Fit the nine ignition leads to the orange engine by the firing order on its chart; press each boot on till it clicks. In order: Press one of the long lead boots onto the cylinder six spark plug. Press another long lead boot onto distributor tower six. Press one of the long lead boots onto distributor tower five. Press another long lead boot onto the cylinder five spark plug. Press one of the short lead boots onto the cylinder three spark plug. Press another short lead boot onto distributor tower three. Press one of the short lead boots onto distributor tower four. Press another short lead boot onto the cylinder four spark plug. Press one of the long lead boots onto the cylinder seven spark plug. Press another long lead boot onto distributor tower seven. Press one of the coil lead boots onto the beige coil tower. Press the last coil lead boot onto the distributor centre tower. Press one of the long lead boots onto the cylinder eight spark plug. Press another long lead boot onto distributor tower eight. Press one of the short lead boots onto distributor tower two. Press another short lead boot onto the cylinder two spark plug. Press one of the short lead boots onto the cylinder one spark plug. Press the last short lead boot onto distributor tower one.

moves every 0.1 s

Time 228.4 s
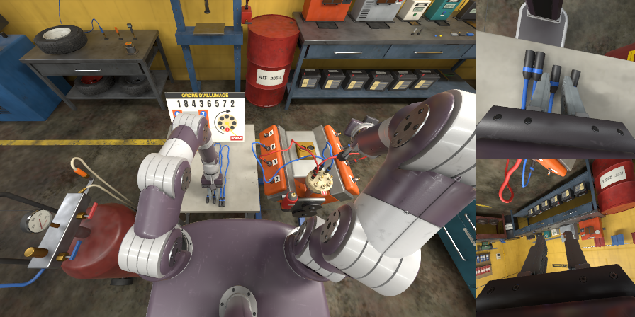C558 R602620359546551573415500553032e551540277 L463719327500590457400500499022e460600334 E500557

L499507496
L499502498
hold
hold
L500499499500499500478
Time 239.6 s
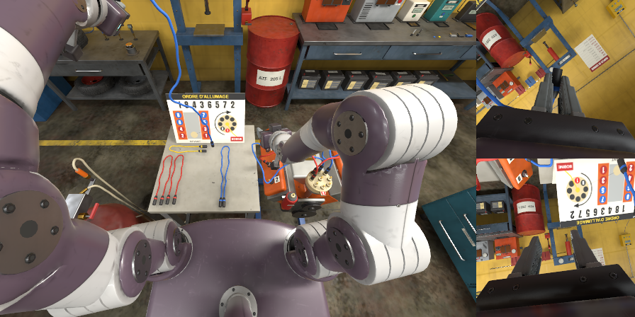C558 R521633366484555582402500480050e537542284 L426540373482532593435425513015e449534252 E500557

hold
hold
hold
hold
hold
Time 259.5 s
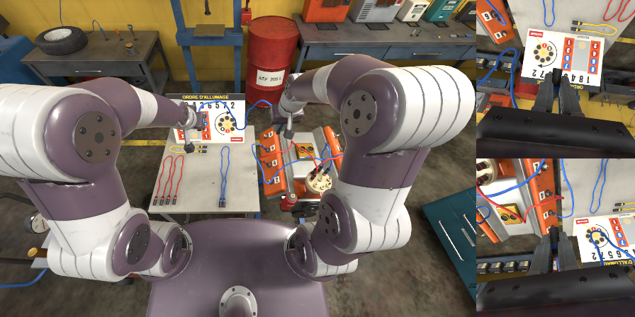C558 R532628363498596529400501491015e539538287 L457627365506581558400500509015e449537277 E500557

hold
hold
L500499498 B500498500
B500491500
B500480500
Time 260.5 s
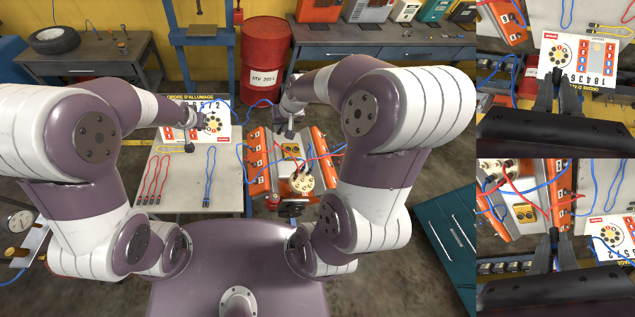C558 R532628363497596529400500491015e540538287 L457627365506581558400500509015e449537277 E500557

B500434501
B500432501
R501499499 B500433501
B500435501
B500439501
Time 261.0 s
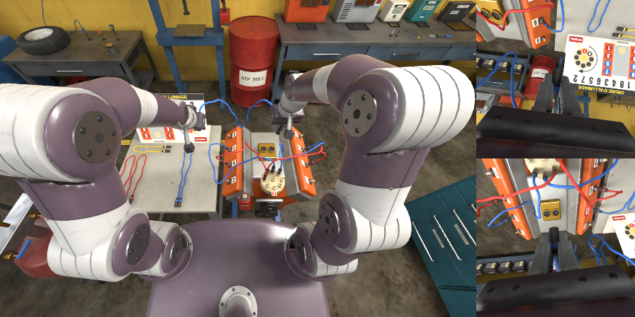C558 R531628363497596529400500491015e538538287 L457627365505581558400500509015e448537277 E500557

B500445501
B500453500
B500462500
B500472500
B500483500
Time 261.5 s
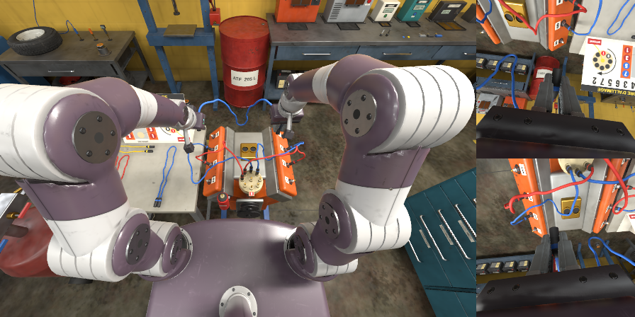C558 R531628363497596529400500491015e537538287 L456627365505581558400500509015e447537277 E500557

B501493498
B503496490
B507493475
B511488460
B515484446
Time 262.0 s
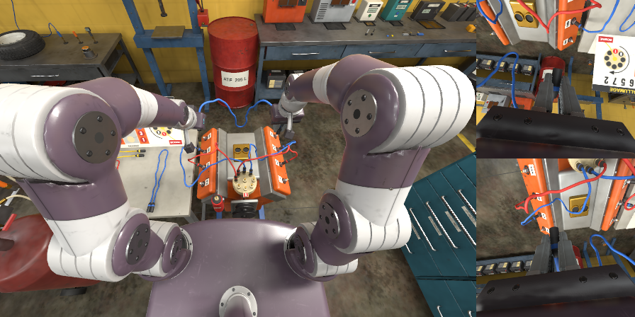C558 R532628363498596529400501491015e541538288 L458627365506581559400501509015e451537278 E500557

B518481436
B519478430
B519477428
B518478430
B517481436
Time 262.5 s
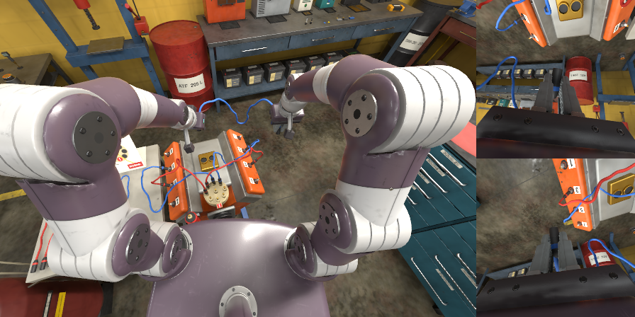C558 R532629363497596529400500491015e539538286 L457627364505581558400500509015e449537276 E500557

B515484446
B511487459
B507492474
B503497489
hold
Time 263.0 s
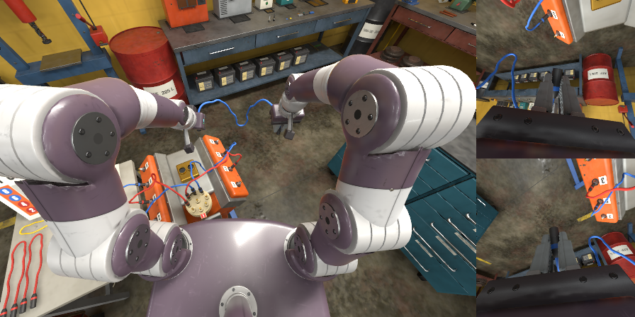C558 R531629362497596529400500491015e538538286 L457627364505581558400500509015e448537276 E500557

hold
hold
hold
hold
hold
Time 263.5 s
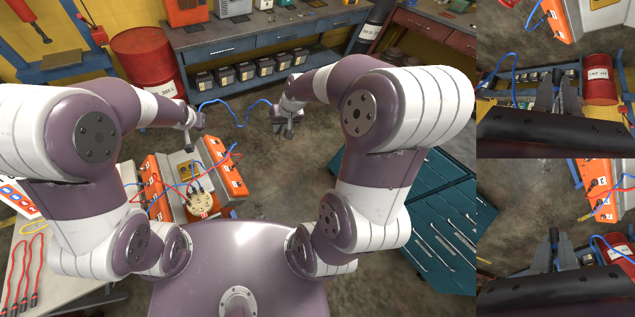C558 R532628363497596529400500491015e539538287 L457627365505581558400500509015e449537277 E500557

hold
hold
hold
hold
R502502503500499500500e501508501 L504506511500503502500e502510510
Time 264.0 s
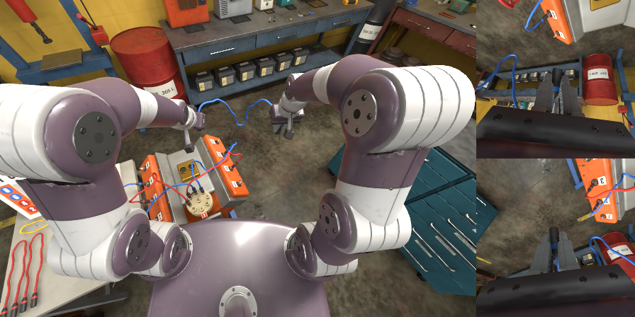C558 R532628363497596529400500491015e539538287 L457627365505581558400500509015e449537277 E500557

R505505507501498499500 L508514523500507504500
R506508512501496498500 L512521534500510506500
R507509515501495498500 L514523541500511507500
R508512517501495498500 L515527543500511508500
R510512518502495498500 L516527542500512508500
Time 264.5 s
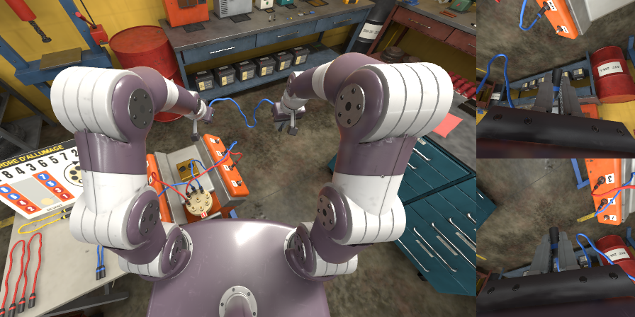C558 R534630369498596530401503485015e540541293 L462635381506583556403491524015e452545297 E500557

R510512517502494497500 L515527541501512507500
R510512517502494497500 L514527540501512507500
R509512518502494497500 L513531537501511508500
R509513518502493497500 L511538532501511508500
R510513518502493497500 L508544524501511507500
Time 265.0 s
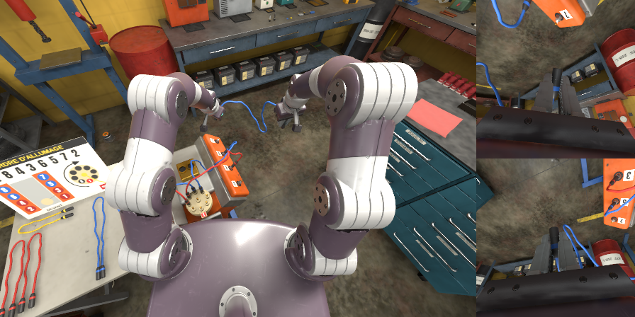C558 R540638380500595532404509472015e541546303 L470654404505584554414477546015e457562318 E500557

R510512518502494497500 L506548516501511507500
R509512518502494497500 L504550511501511507500
R508511517502494497500 L503551508500510507500
R507510514502494498500 L502552508500509506500
R506508512501495498500 L502552510500507505500
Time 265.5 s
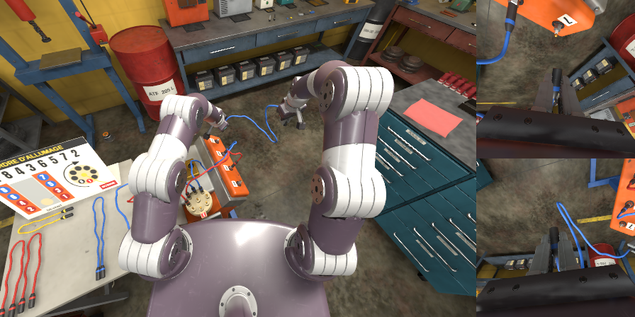C558 R545645389501594534408514463015e543553311 L472678410505585552426468560015e460584331 E500557

R505506509501497498500 L501550513501504503500
R503504507501498499500 L500547515501501501500
L498538514
R500499500501499500500 L498527511501499500500
L498513505
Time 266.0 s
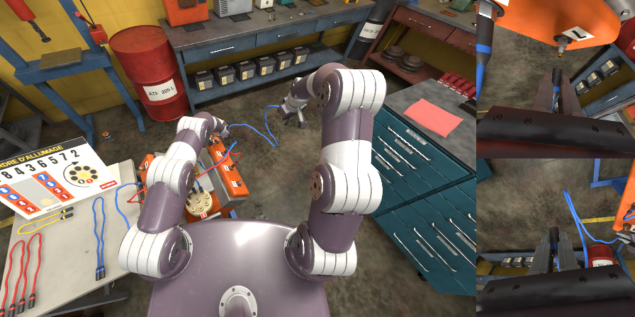C558 R547648393501594535410516459015e544555314 L472702418504586551431465563015e461607336 E500557

R499498498500500500500
hold
hold
hold
R500499499
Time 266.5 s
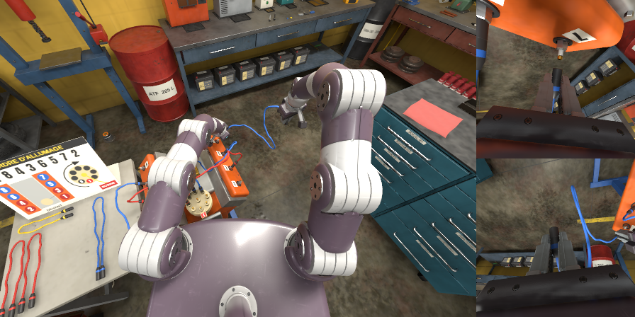C558 R547648393501594535411517458015e544556314 L471704419504585552430465562015e461609337 E500557

L500499499
hold
L500500498
L497502497499500501500
L494505496
L494506496499500501500
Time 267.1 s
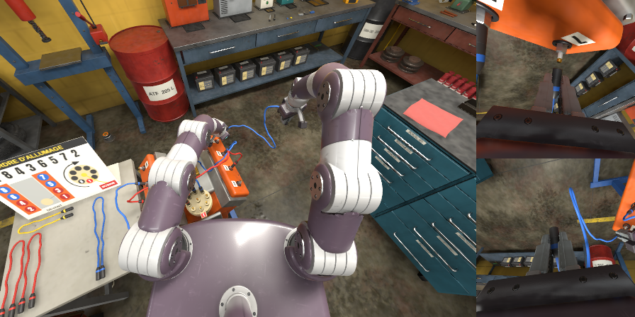C558 R547648393501594535411517458015e544556314 L470706419503586551431465563015e460610337 E500557

L494505496
L495504497
L496503497
hold
L498500498
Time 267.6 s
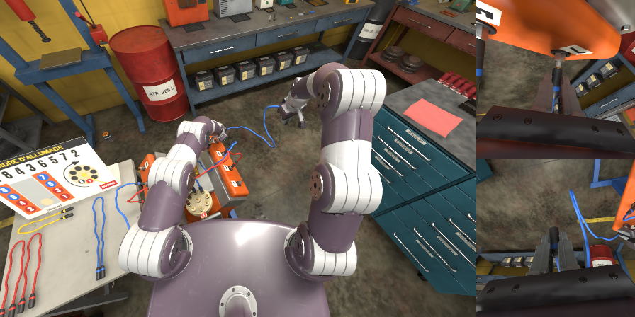C558 R547648393501594535411516458015e543556314 L468708418503586551431465563015e459611337 E500557

hold
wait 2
L496503496
L493506495
L491508494
L491508494
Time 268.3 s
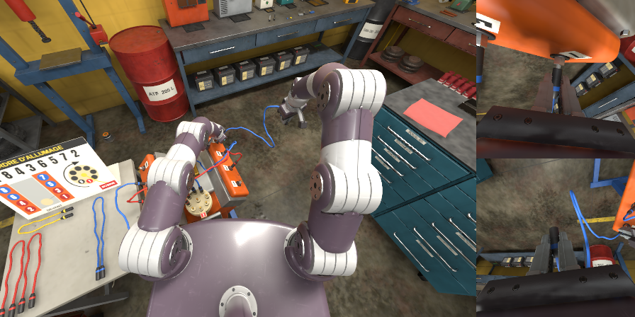C558 R546648393501594535411516458015e543556314 L467709417503585552431465563015e458611337 E500557

R498499499 L491508494
L493507495
L497502497
L501498499
L501497499
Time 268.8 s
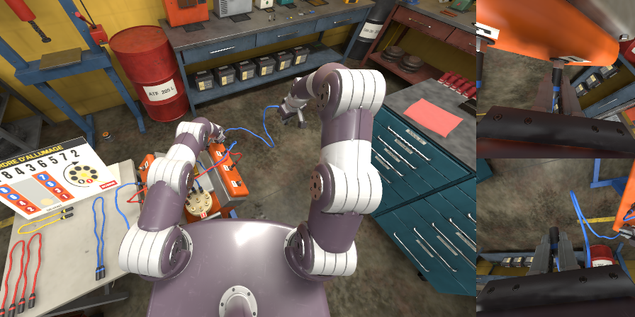C558 R546648393501594535411516458015e543556314 L467710417503586551431465563015e458612337 E500557

L501497499
hold
hold
hold
hold
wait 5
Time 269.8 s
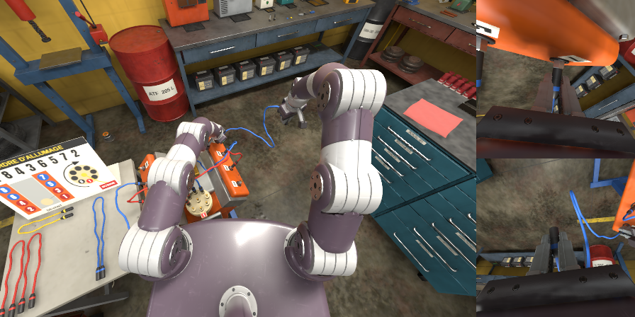C558 R547648393501594535411517458015e544555314 L467710417502586551431465563015e459612337 E500557

L501497499501500500517
hold
hold
hold
L500498497
